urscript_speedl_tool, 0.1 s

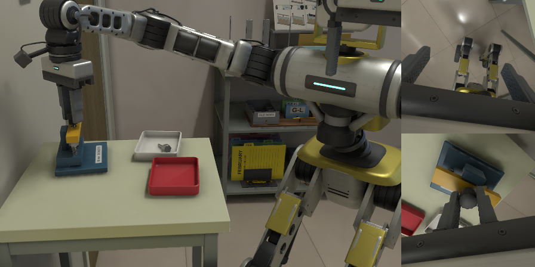R -271 307 843, 0 100 0, -78 0 62, 25. L 251 155 608, 0 100 0, -77 0 64, 110. Base. Camera 418, 0 38 92, 100 0 0

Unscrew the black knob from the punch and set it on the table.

speedl(in_tool([0.012, -0.050, -0.090, -0.01, 0.00, 0.53]), a=5) # right
rq_move(211) # right
speedl(in_tool([0.000, 0.000, 0.000, 0.00, 0.00, 0.00]), a=5) # left
rq_move(0) # left
set_base([0.000, 0.000, 0.00])
